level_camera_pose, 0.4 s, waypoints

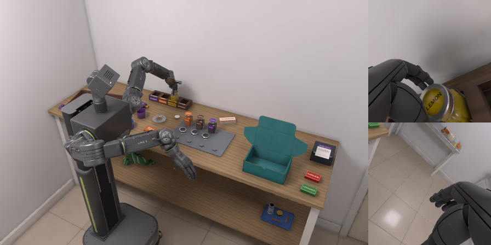R -18 1037 1046, 0 100 0, 87 0 -50, 81, tips 13 -10 103, 18 89 104, 3 90 105, -11 90 102, -24 88 86. L -97 1239 2095, -1 100 -1, -18 -2 -98, 59, tips 13 -3 104, 20 -75 106, 5 -75 105, -8 -34 54, -18 -33 48. Base. Camera 1348, -1 59 81, 100 2 0
R495759511500600500587500450081t500500500i500500500m500500500r500500500l500500500 L476810774499600499482498402059t500500500i500500500m500500500r500500500l500500500 B500500500

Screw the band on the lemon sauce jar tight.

L475810774500600500532500405049t500494500i500503500m501505500r500500501l500500501
